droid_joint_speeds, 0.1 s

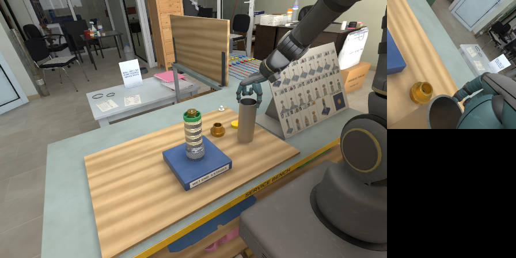R joints 23 8 -1 123 53 32 -87, 454 -89 949, 0 0 -100, 94 34 0, 35, tips 12 7 105, 13 72 106, 6 37 54. Torso joints 540. Base. Camera -7 364 1273, 74 -38 -56, -50 -86 -7

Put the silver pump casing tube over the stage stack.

[-0.08, -0.29, 0.00, -0.22, -0.47, 0.47, 0.43, 0.74, 0.000, 0.000, 0.000, 0.000, 0.000, 0.000, 0.000, 0.010, -0.015, 0.000, 0.000, 0.000, 0.00]
